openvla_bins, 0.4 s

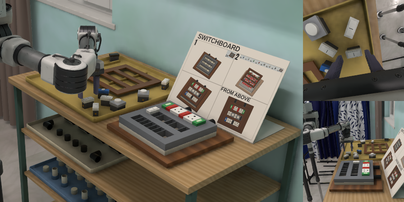R -235 -30 1875, -5 91 42, -77 23 -59, 57. Base. Camera 818, 5 -91 -41

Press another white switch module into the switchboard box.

127 141 133 128 128 128 132 128 128 128
